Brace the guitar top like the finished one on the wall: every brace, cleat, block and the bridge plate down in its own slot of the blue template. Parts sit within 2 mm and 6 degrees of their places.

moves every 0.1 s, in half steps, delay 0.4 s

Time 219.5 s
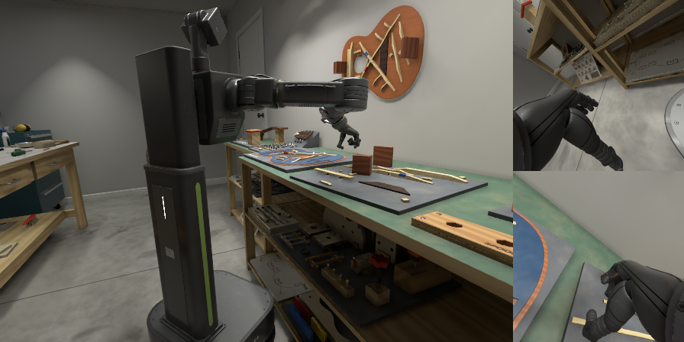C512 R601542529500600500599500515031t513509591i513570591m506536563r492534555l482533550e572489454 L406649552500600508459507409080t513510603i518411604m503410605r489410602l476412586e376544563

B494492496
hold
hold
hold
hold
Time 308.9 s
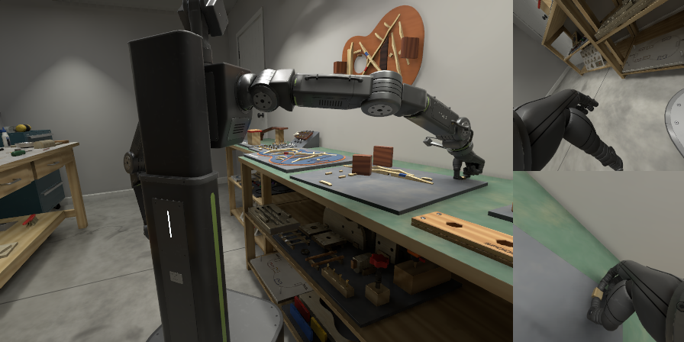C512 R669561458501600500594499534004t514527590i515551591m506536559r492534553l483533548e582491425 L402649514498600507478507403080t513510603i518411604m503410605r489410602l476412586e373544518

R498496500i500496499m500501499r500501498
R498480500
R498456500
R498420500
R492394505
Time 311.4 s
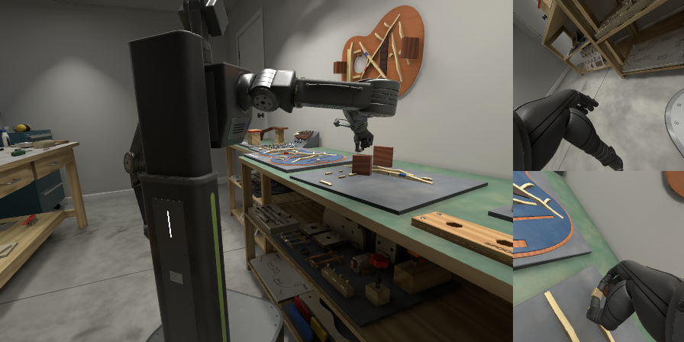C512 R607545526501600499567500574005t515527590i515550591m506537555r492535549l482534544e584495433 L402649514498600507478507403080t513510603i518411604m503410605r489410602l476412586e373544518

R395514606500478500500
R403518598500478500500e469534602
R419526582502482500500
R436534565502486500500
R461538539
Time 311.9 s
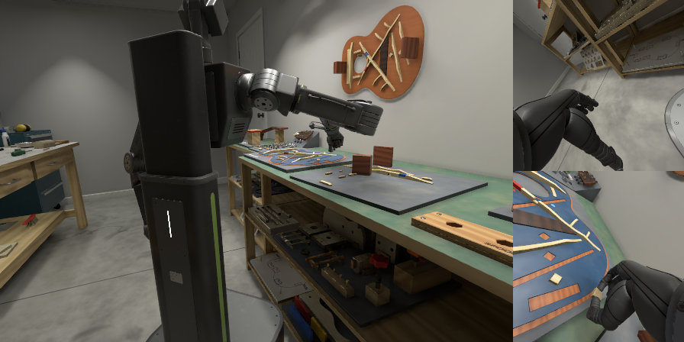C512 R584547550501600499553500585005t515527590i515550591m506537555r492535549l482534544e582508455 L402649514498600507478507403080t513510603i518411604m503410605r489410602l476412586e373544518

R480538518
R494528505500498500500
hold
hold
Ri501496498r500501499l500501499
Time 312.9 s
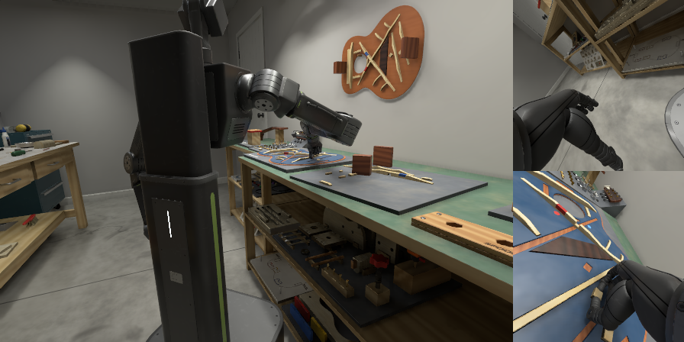C512 R567557568501600499541500591005t515527590i515550591m506537555r492535548l482534544e574516473 L402649514498600507478507403080t513510603i518411604m503410605r489410602l476412586e373544518

hold
hold
hold
hold
hold
hold
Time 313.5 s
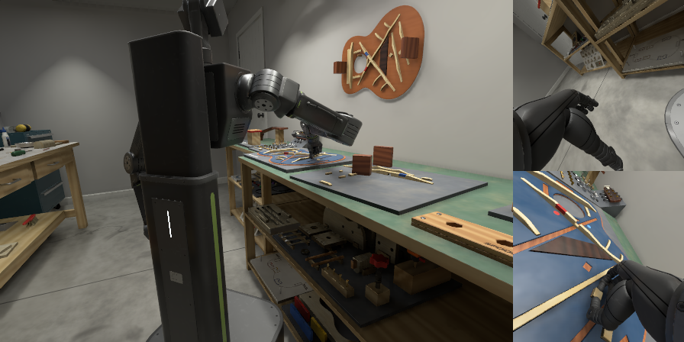C512 R567557568501600499541500591005t515526590i515550591m506537555r492536548l482535543e574516473 L402649514498600507478507403080t513510603i518411604m503410605r489410602l476412586e373544518

R504498500502498500500
R506498502502496500500
R506500502
R502502502
R500504500500498500500
R500506498
hold
R500502498
hold
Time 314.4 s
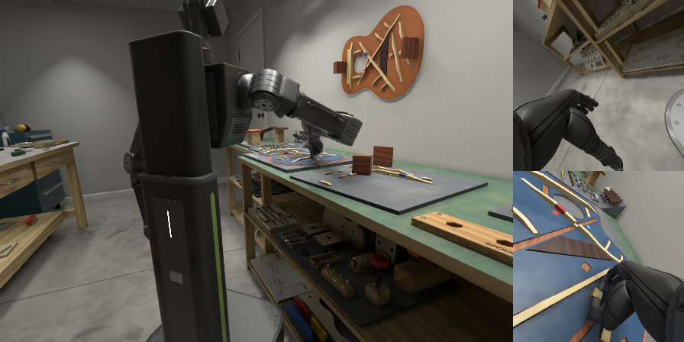C512 R568557569500600500540500592005t515526590i515550591m506537555r492536548l482535543e575516473 L402649514498600507478507403080t513510603i518411604m503410605r489410602l476412586e373544518

hold
hold
hold
hold
Rt500502500i500498499
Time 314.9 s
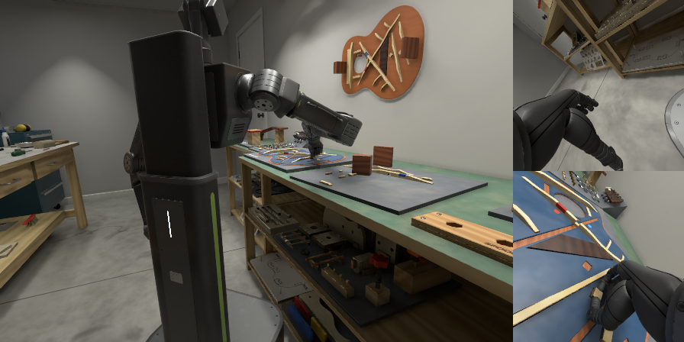C512 R568558569500600500539500592005t515526590i515550591m506537555r492536548l482535543e574516473 L402649514498600507478507403080t513510603i518411604m503410605r489410602l476412586e373544518

Rt500501500i500499500
Rt500499500i500501500
Rt500498500i500502500
Rt500497500i500503500
Rt500497500i500503500
Rt500496500i500504500
Rt500498500i500504500
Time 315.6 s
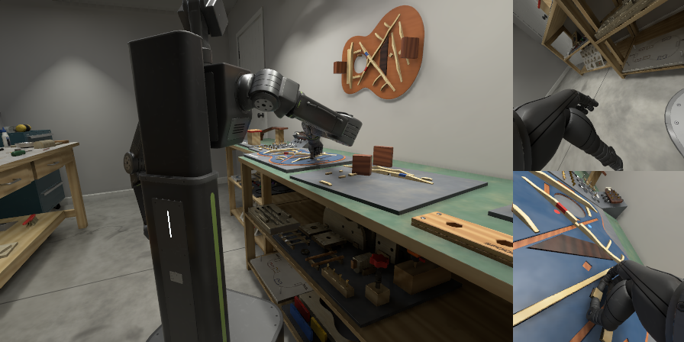C512 R568558569500600500539500592006t515525590i515551591m506537555r492536548l482535543e574516473 L402649514498600507478507403080t513510603i518411604m503410605r489410602l476412586e373544518

Ri499503500
hold
hold
Ri500501501
hold
Ri500500501
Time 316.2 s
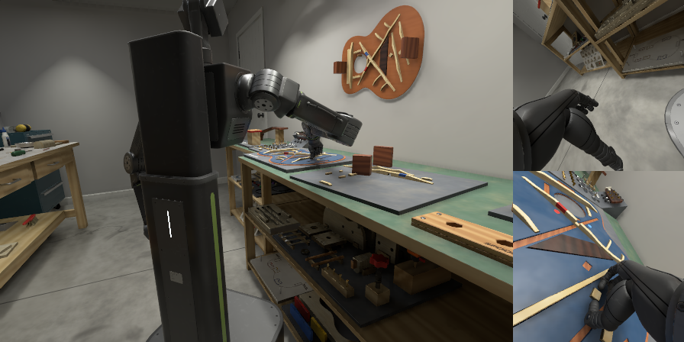C512 R568558569500600500539500592013t515521590i515556591m506537555r492536548l482535543e574516473 L402649514498600507478507403080t513510603i518411604m503410605r489410602l476412586e373544518

Rt500501500
hold
hold
hold
Ri500499501
Ri500499500
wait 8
R500480496i501500501
R507462489500502500500
R532456458500512500500i500501500m500500502r500500501l500500501
R560464425500520500500m500499505r500499504
R585478395500528500500m500500505r500499503l500498504
R596490380500532500500t499500500i499501500m500500505r500498503l500499503e536456387
R601496374500534500500r500498503
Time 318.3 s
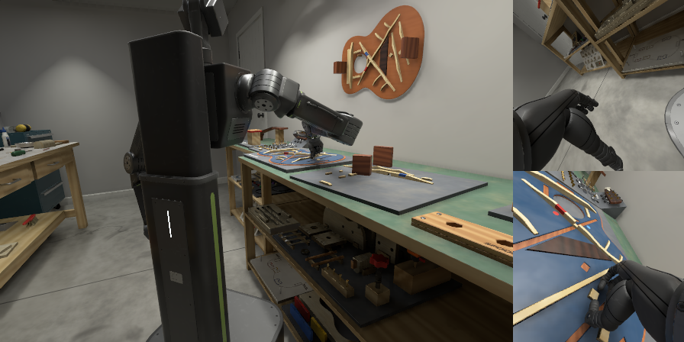C512 R569556568500600500540500592011t515522590i515555592m506537555r492536548l482535543e575515472 L402649514498600507478507403080t513510603i518411604m503410605r489410602l476412586e373544518

R603500370500536500500m500500502l500500501
R603502370500536500500r500500503l501499503
R603502370500536500500m500500501
R603500372498534500500
R603500372498534500500
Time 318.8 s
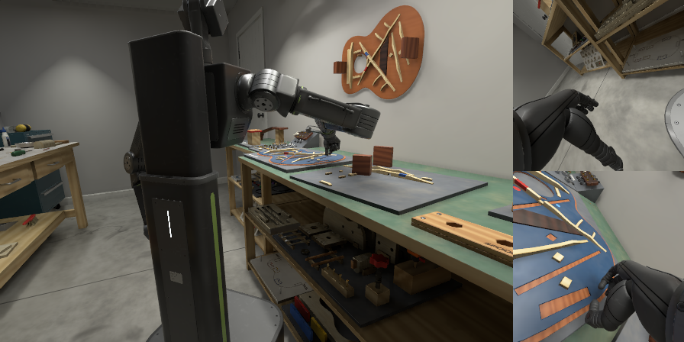C512 R585551548500600501557499582012t514522590i514556591m506537561r492533552l482533547e582508453 L402649514498600507478507403080t513510603i518411604m503410605r489410602l476412586e373544518

R599500376498534500500
R592502383500532500500
R581502398500528500500
R569504413500524498500
R550510436498518498500
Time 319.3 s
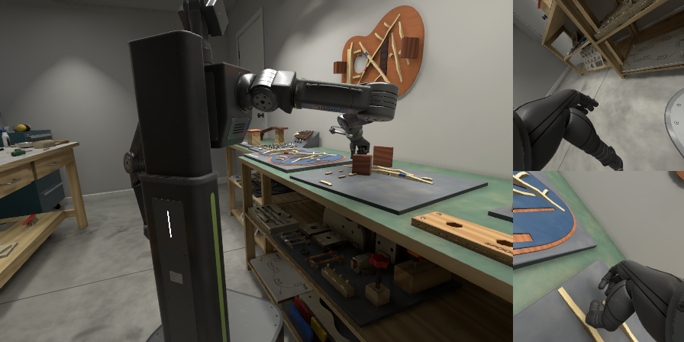C512 R608552520500600500576500565012t514522590i514557592m506537562r492533555l482532550e583494431 L402649514498600507478507403080t513510603i518411604m503410605r489410602l476412586e373544518

R532514456498512498500
R516510477
R507506491
hold
hold
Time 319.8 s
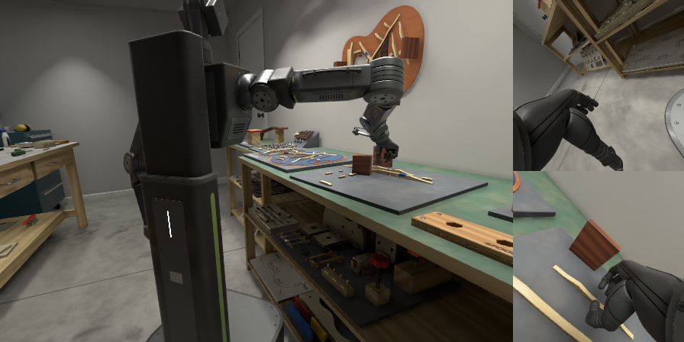C512 R624553500500600501587500549012t514522590i514557592m506537562r492533555l482532550e581483421 L402649514498600507478507403080t513510603i518411604m503410605r489410602l476412586e373544518

hold
hold
hold
R496496500
hold
hold
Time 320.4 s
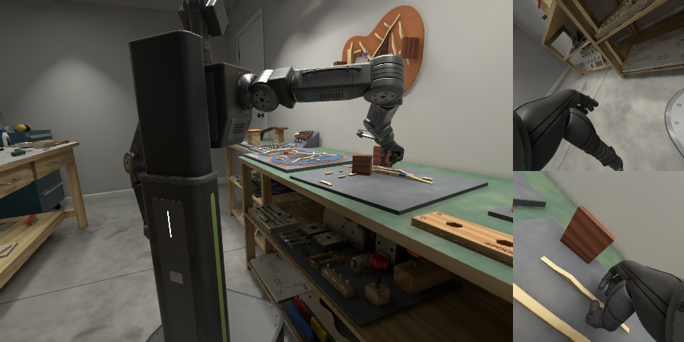C512 R627555497501600500588500547012t514522590i514557592m506537562r492533555l482532550e581482421 L402649514498600507478507403080t513510603i518411604m503410605r489410602l476412586e373544518

R498498500
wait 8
R498502500t500501500i500499500
R500506500500502502500t501504499i501496499m500500499r500501499l500501499
R500510500t500501500i500499500m499500500r500500501l500501500
R500514498t500503499i500497499m500500499r500501500
R498518498t500500501i500500501m500500501r500500501l500500501
R498520498t500501500i500498500m500499500
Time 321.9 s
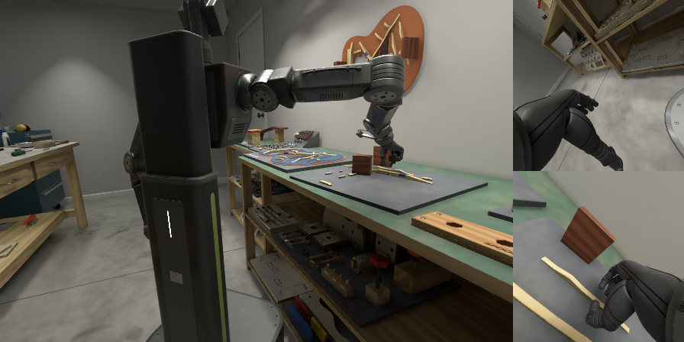C512 R627555497501600500588500547011t514522590i514556592m506537562r492533555l482533550e581482421 L402649514498600507478507403080t513510603i518411604m503410605r489410602l476412586e373544518

R498518500t501502499i501496499m500500498r500500498l500500498
R498514500t500499500i500501500m500500501r499500500l500499500
R498508500t500499501m500500501
Rr500500501l500500501
Ri500501500
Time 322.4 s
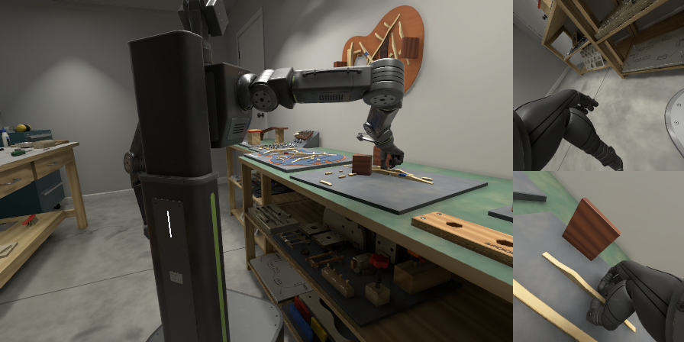C512 R627559497500600500589501546007t514525590i515554591m505536562r492534555l482533550e581484422 L402649514498600507478507403080t513510603i518411604m503410605r489410602l476412586e373544518

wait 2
Rt500505499i500495500
Rt500505500
hold
Ri501495500
Ri501495500
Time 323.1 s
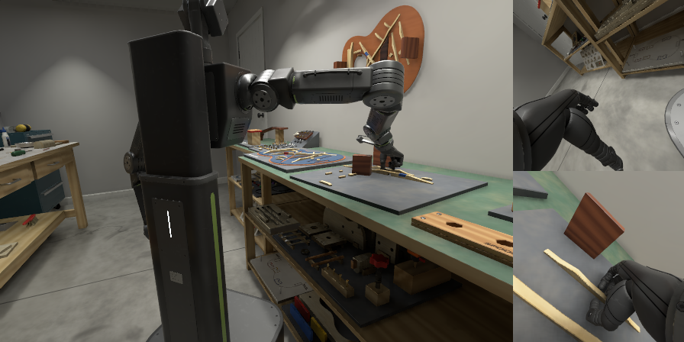C512 R627561497500600500589500546008t515525591i515555591m505536562r492534555l482533550e581485422 L402649514498600507478507403080t513510603i518411604m503410605r489410602l476412586e373544518

Rt500502500
Rt500499499i500500499
Rt500502498i500498498m500500499r500500499l500500499
Rt500503498i500497498m500500497r500500497l500500498
Rt501504498i501496499l501500498
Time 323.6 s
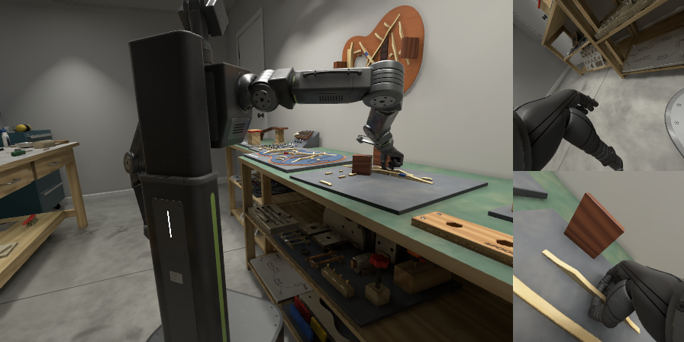C512 R627561497500600500589500546000t515529591i516548592m505536562r492534555l482533550e581485422 L402649514498600507478507403080t513510603i518411604m503410605r489410602l476412586e373544518

Rm500500497l501500498
Rt501504499m500500497r500500498l501500498
Ri500496498r500500498
Rm500500497r500500498l500500498
Rr500500498l500500498
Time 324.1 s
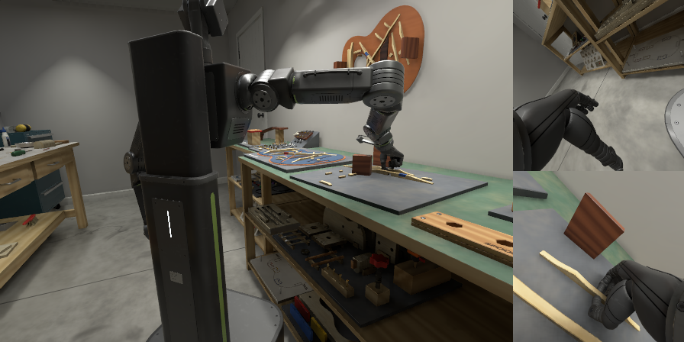C512 R627561497500600500589500546000t515530590i516547591m505536560r492534553l482533548e581485422 L402649514498600507478507403080t513510603i518411604m503410605r489410602l476412586e373544518

hold
R498494500m500501498r500501498l500501499
R498478500
R498454500
R498418500
R496388502502498500500r499501499l500501499
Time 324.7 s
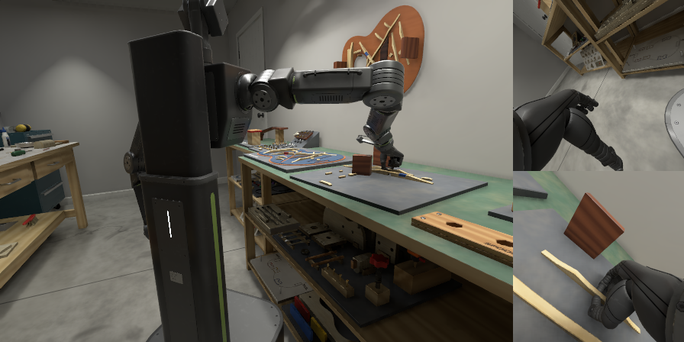C512 R627561497500600500589500546000t515530590i516547592m505536556r492534550l482533545e581485422 L402649514498600507478507403080t513510603i518411604m503410605r489410602l476412586e373544518

R484376519500486500500
R468386542500470500500
R448422572500450500500
R434460593500434500500
R425490608500426500500
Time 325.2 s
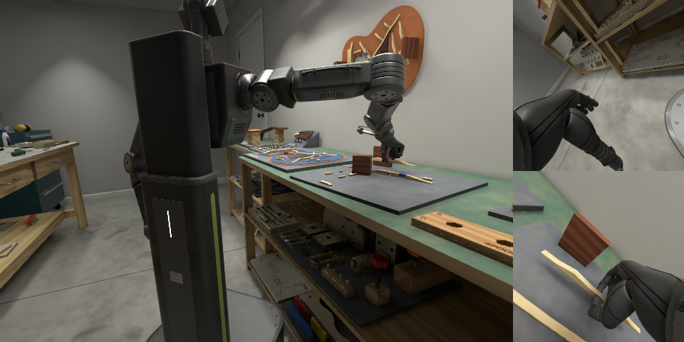C512 R627549497500600500589500546000t515530590i516547592m505537554r492535548l482534544e580480420 L402649514498600507478507403080t513510603i518411604m503410605r489410602l476412586e373544518

R422504612502422500500
R420510614502420500500
R420512614502420500500e513572583
R418512614502420500500
R418512614502422500500
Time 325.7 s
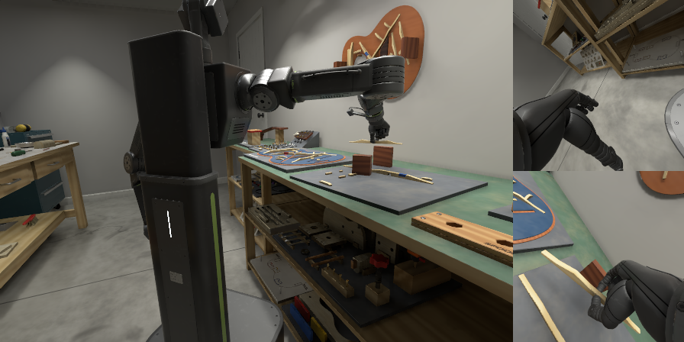C512 R617534512500600499567500574000t515530590i516547592m505537554r491535548l482535543e581483423 L402649514498600507478507403080t513510603i518411604m503410605r489410602l476412586e373544518

R418512614500422500500
R420512614500422498500
R418514614502420498500
R420518612502422498500
R425530604502426500500
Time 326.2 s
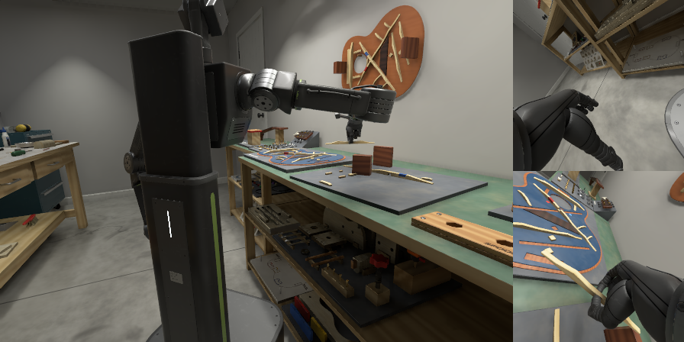C512 R600537537500600500515500599000t515530590i516547592m505537554r491535548l482535543e584499441 L402649514498600507478507403080t513510603i518411604m503410605r489410602l476412586e373544518

R432544591502434500500e458510623
R450560566502452500500e464502589
R471568538502472498500
R487564515
R496554504
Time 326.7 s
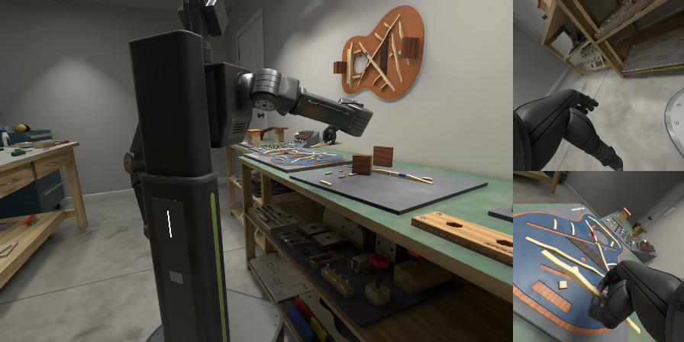C512 R584541561500600500459500591000t515530590i516547592m505537554r491535548l482535543e579508470 L402649514498600507478507403080t513510603i518411604m503410605r489410602l476412586e373544518

R500534500
hold
hold
hold
hold
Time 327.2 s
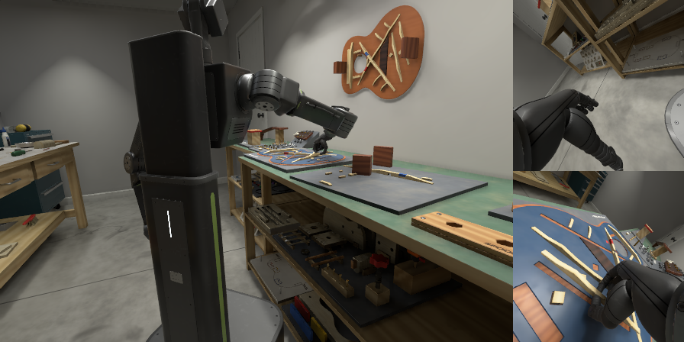C512 R577554570500600500440500580000t515530590i516547592m505537554r491535548l482535543e573510482 L402649514498600507478507403080t513510603i518411604m503410605r489410602l476412586e373544518

hold
hold
R500498496
hold
hold
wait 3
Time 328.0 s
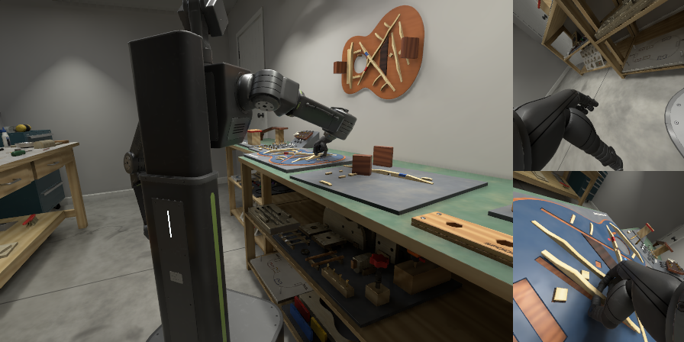C512 R577556570500600500440500580000t515530590i516547592m505537554r491535548l482535543e573511482 L402649514498600507478507403080t513510603i518411604m503410605r489410602l476412586e373544518

hold
R500500498500492500500
R502502500498486500500
R500504500
R500504500
R500502498500498500500
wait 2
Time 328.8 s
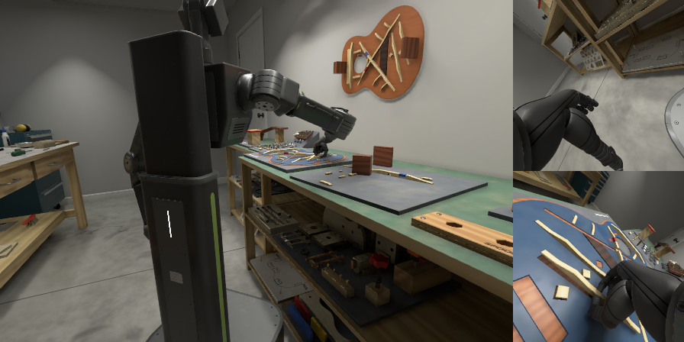C512 R578557570500600500437500578000t515530590i516547592m505537554r491535548l482535543e572511483 L402649514498600507478507403080t513510603i518411604m503410605r489410602l476412586e373544518

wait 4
R498498500
hold
R498502500
R498504498
hold
R500502498
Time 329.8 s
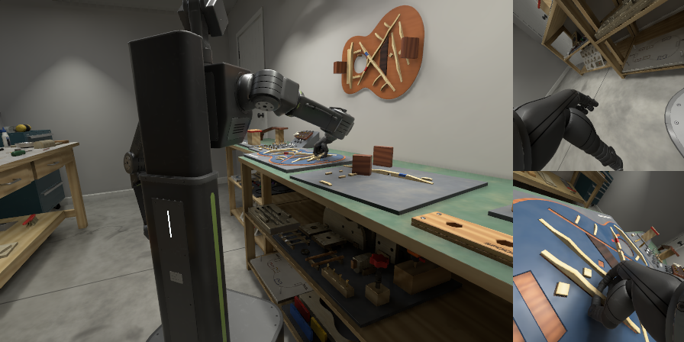C512 R578557570500600500435500576000t515530590i516547592m505537554r491535548l482535543e572511484 L402649514498600507478507403080t513510603i518411604m503410605r489410602l476412586e373544518

hold
hold
hold
hold
hold
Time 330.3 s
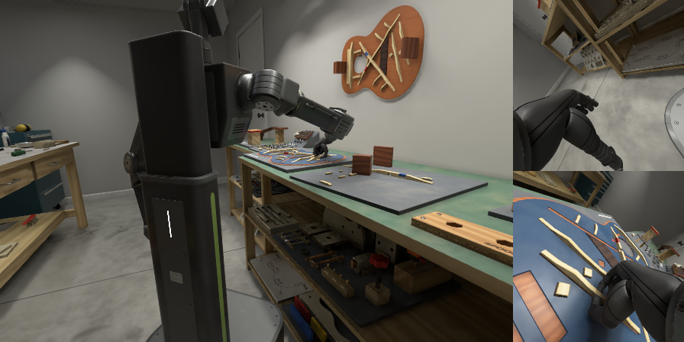C512 R578558570500600500435500576000t515530590i516546591m505537554r491535548l482535543e571511484 L402649514498600507478507403080t513510603i518411604m503410605r489410602l476412586e373544518

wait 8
R500498498
hold
hold
hold
Rt499504499i501495498
hold
hold
hold
hold
hold
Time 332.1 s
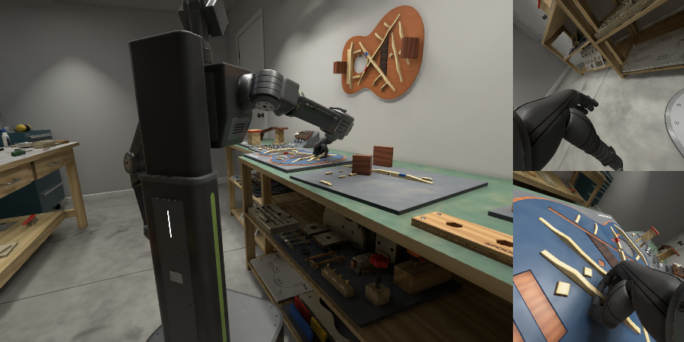C512 R578558570500600500435500576000t515530590i516546591m505537554r491535548l482535543e571511484 L402649514498600507478507403080t513510603i518411604m503410605r489410602l476412586e373544518

R500496498
R500494498
hold
R498494498500502502500
hold
R498498500
R498500500500502500500
hold
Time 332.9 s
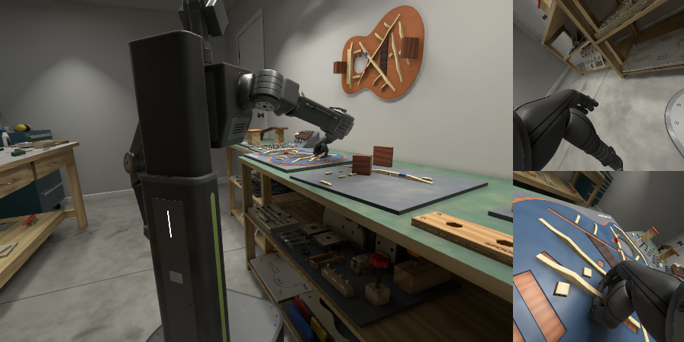C512 R578557570500600500435500576000t514530591i516546592m505537554r491535548l482535543e572511484 L402649514498600507478507403080t513510603i518411604m503410605r489410602l476412586e373544518

hold
hold
hold
hold
Rt502504498
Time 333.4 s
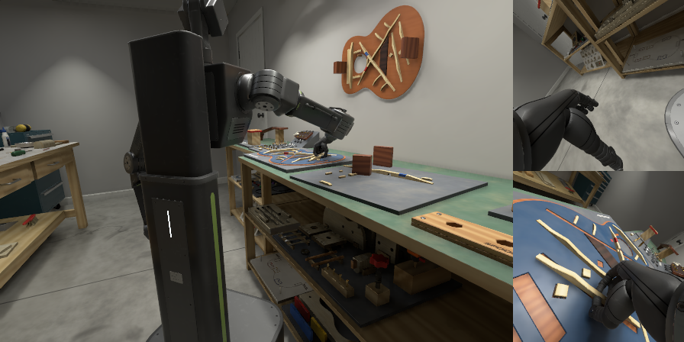C512 R578557570499600499437500577000t514530591i516546592m505537554r491535548l482535543e572511484 L402649514498600507478507403080t513510603i518411604m503410605r489410602l476412586e373544518

hold
hold
R500498498500506500500
R500496498500512502500
R498496498500512502500
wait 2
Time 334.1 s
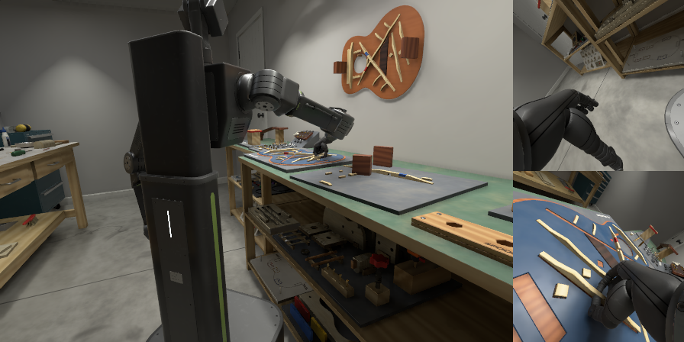C512 R578557570499600499437500577000t515529591i516546592m505537554r491535548l482535543e572511484 L402649514498600507478507403080t513510603i518411604m503410605r489410602l476412586e373544518

hold
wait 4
R500500498500494498500
R500500498500486498500
hold
hold
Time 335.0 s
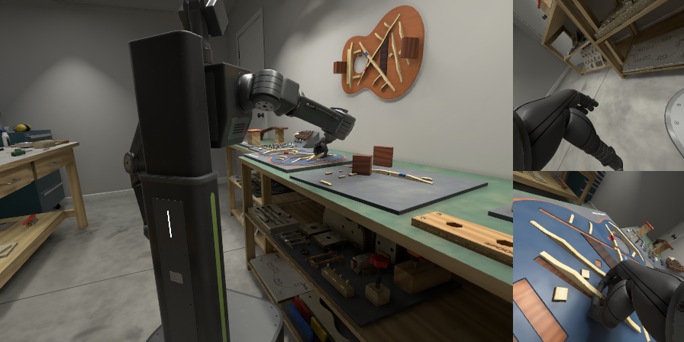C512 R578557570498600499441500581000t515529591i516546592m505537554r491535548l482535543e572511483 L402649514498600507478507403080t513510603i518411604m503410605r489410602l476412586e373544518

hold
hold
R500500498
hold
hold
